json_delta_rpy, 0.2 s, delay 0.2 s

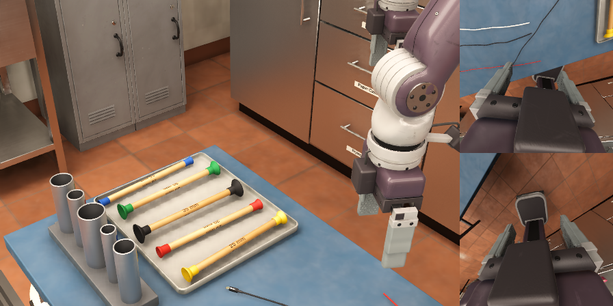R 332 -102 1077, 0 0 -100, 0 -100 0, 94. L 451 239 1015, 0 0 -100, 0 -100 0, 94. Base. Camera 722 817 1554, -10 -82 -56, -99 12 -1

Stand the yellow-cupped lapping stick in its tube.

{"right": {"position": {"x": 1.0, "y": -1.2, "z": -0.4}}, "left": {"position": {"x": 1.1, "y": -1.0, "z": 0.1}}, "base": {"forward": 20.1, "left": -30.5, "turn_left": 2.7}}
